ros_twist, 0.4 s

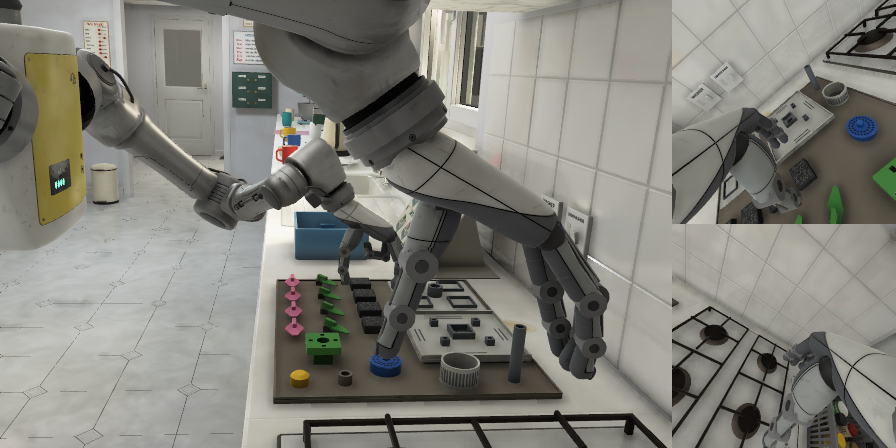R 547 -526 302, 0 0 -100, 98 -18 0, 104, tips 9 -10 133, 25 112 135, 6 113 135, -11 113 131. L 602 116 110, 0 0 -100, -99 16 0, 73, tips 11 -7 134, 25 -95 135, 7 -96 135, -11 -44 71. Base. Camera 397 -886 479, 13 96 -25, 99 -13 3

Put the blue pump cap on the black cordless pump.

right_twist: {linear: {x: 0.000, y: 0.000, z: 0.000}, angular: {x: 0.00, y: 0.00, z: 0.00}}
right_gripper: {position: 0.104}
right_thumb: {thumb_x: 0.000, thumb_y: 0.000, thumb_z: 0.000}
right_index: {index_x: 0.000, index_y: 0.000, index_z: 0.000}
right_middle: {middle_x: 0.000, middle_y: 0.000, middle_z: 0.000}
right_ring: {ring_x: 0.000, ring_y: 0.000, ring_z: 0.000}
left_twist: {linear: {x: 0.004, y: -0.269, z: -0.027}, angular: {x: -0.01, y: 0.00, z: -0.10}}
left_gripper: {position: 0.073}
left_thumb: {thumb_x: 0.000, thumb_y: 0.000, thumb_z: 0.000}
left_index: {index_x: 0.000, index_y: 0.000, index_z: 0.000}
left_middle: {middle_x: 0.000, middle_y: 0.000, middle_z: 0.000}
left_ring: {ring_x: 0.000, ring_y: 0.000, ring_z: 0.000}
cmd_vel: {linear: {x: 0.000, y: 0.000}, angular: {z: 0.000}}
